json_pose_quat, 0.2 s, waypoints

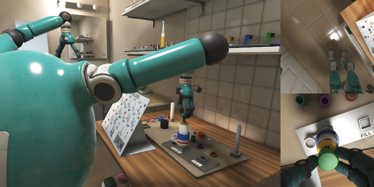R 339 -502 193, -1 -2 -100, -89 -46 2, 21, tips 0 -20 145, 12 19 146, -12 18 147. L 492 193 442, 0 0 -100, 0 -100 0, 126, tips 0 75 145, 12 -74 147, -12 -74 147. Base. Camera -503 -444 463, 96 18 -21, 19 -98 1
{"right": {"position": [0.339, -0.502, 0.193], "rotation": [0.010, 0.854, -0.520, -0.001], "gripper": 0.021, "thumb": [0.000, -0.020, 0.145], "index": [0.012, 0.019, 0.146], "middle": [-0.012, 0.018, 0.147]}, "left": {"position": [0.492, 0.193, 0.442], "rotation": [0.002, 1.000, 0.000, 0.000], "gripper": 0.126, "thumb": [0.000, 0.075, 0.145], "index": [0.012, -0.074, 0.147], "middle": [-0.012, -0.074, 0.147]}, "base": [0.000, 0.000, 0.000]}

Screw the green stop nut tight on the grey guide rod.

{"right": {"rotation": [0.010, 0.856, -0.518, 0.000], "gripper": 0.006, "thumb": [0.000, -0.017, 0.145], "index": [0.012, 0.016, 0.146], "middle": [-0.012, 0.015, 0.146]}}
